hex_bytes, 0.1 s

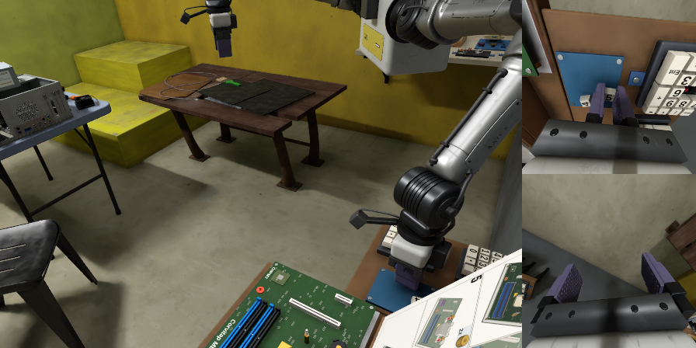R -135 251 1104, -1 100 -1, -20 1 98, 94. L 227 508 425, 0 100 0, 65 0 76, 16. Base. Camera 1338, -4 54 84, 100 8 0

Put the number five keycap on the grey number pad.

8008008008008008000007FE80977A80480078EDB3800800800
